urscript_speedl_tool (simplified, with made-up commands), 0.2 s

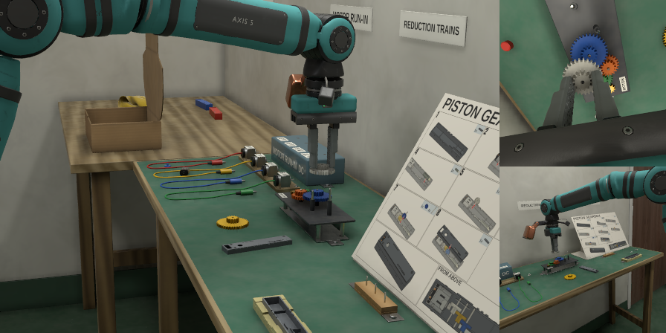R 135 324 1343, 1 100 0, -98 1 -18, 22. Base. Camera 439, 0 24 97, 100 0 0

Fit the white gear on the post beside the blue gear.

speedl(in_tool([0.104, 0.071, 0.013, 0.00, -0.01, -0.01]), a=5)
rq_move(229)
set_base([0.000, 0.000, 0.00])
